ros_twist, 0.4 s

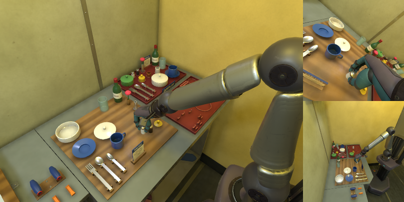R 498 -123 73, 0 0 -100, 95 -31 0, 15, tips 15 29 125, 25 59 126, 7 59 125, -9 40 59, -21 39 54. Base. Camera 256 357 707, 29 -69 -67, -92 -40 1

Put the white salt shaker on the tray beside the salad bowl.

twist: {linear: {x: -0.016, y: -0.201, z: 0.087}, angular: {x: 0.00, y: 0.00, z: -0.02}}
gripper: {position: 0.001}
thumb: {thumb_x: 0.000, thumb_y: 0.000, thumb_z: 0.000}
index: {index_x: 0.000, index_y: 0.000, index_z: 0.000}
middle: {middle_x: 0.000, middle_y: 0.000, middle_z: 0.000}
ring: {ring_x: -0.001, ring_y: 0.001, ring_z: -0.002}
little: {little_x: 0.000, little_y: 0.002, little_z: -0.003}
cmd_vel: {linear: {x: 0.000, y: 0.000}, angular: {z: 0.000}}
